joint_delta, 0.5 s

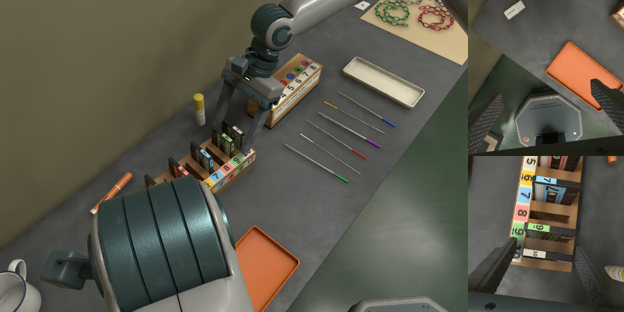R joints -34 99 20 107 104 -51 -25, 542 -510 82, 32 27 -91, 64 -76 0, 84. L joints 103 4 -80 75 -80 103 -107, 616 -69 282, 0 0 -100, 0 -100 0, 128. Torso joints 646. Camera 584 18 754, -5 -57 -82, -100 7 1

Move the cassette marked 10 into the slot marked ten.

R572490511505510421514500 L500500500501500500500500
